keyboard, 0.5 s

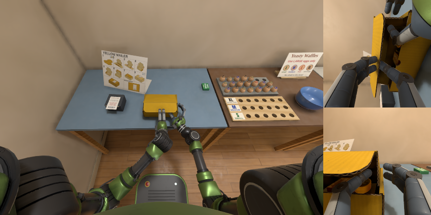R 102 670 477, -7 -17 98, 100 -7 6, 25, tips 0 -20 144, 12 22 145, -12 21 146. L 0 640 414, -2 1 100, 0 100 -1, 0, tips 0 9 146, 12 -8 146, -12 -7 147. Base. Camera 1592, 0 82 57, 100 0 0

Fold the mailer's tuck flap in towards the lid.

R> d6 r1 s40 z5 thumb 0 -1 1
